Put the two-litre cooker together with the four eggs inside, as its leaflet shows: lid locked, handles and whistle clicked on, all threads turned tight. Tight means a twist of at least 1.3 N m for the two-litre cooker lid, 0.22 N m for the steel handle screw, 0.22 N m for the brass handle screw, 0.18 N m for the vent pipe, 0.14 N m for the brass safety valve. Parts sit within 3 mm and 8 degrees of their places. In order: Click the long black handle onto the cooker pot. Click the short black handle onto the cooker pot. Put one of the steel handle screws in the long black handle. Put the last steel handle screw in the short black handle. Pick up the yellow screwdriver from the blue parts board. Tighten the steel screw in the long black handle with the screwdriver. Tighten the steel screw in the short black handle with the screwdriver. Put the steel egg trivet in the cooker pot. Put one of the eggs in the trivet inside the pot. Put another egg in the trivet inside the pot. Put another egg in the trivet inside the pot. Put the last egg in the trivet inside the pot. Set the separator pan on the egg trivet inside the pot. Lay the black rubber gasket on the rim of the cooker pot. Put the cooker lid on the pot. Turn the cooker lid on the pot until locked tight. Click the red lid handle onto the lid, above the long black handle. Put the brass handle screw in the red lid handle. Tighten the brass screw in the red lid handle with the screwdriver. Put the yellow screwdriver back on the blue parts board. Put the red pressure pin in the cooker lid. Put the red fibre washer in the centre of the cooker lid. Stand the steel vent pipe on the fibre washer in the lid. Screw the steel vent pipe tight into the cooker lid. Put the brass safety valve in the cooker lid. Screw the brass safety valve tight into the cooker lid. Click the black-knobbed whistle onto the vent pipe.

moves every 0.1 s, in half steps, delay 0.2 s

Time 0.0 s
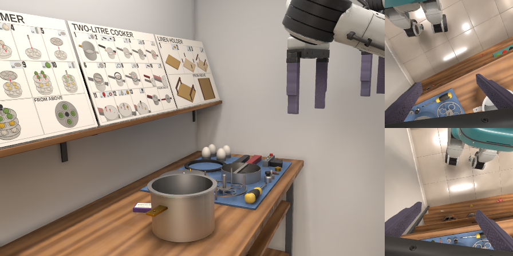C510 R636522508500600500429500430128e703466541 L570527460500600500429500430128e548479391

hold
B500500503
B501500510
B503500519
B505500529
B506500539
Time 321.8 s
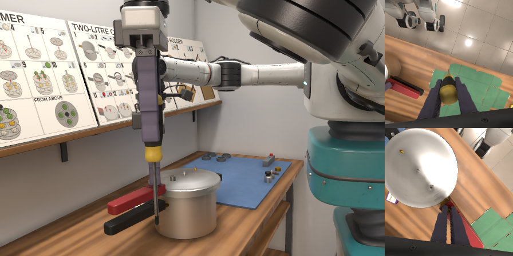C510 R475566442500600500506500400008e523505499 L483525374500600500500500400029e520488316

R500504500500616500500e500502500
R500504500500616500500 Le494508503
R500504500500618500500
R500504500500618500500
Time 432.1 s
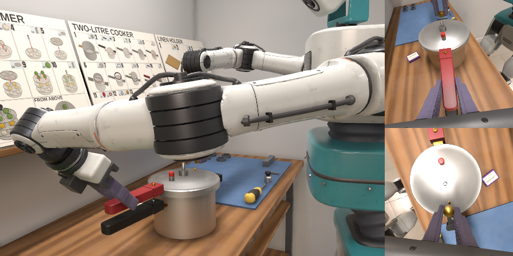C510 R501563478501600500443500582023e543490541 L462571426541571557581500442030e497514346

R495508497
hold
hold
R500500500
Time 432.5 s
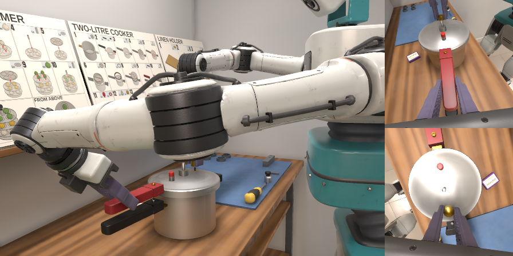C510 R499564477501600500443500582023e541491538 L462571426541571557581500442030e497514346

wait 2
R500502500502500500500
R498504500
R498508498
R500512498
R502510500
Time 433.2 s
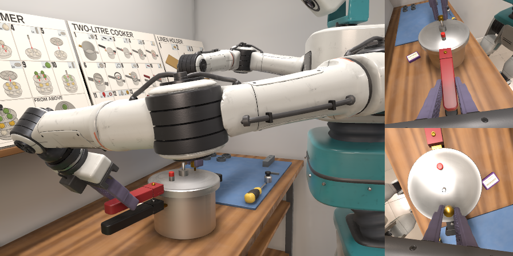C510 R499565477501600501443500582023e541491538 L462571426541571557581500442030e497514346

R500508500
R500504500
hold
hold
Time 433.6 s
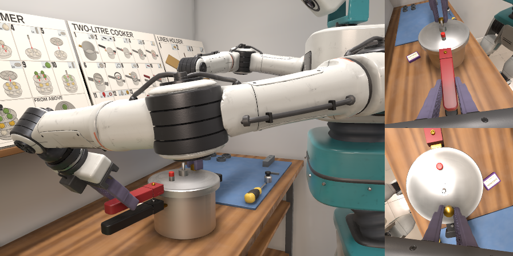C510 R499567476500600501443500582023e540493538 L462571426541571557581500442030e497514346

R500502500500548502500
R500502500500596502500e502490500
R500502500500614502500
R500502500500616502500e502490500
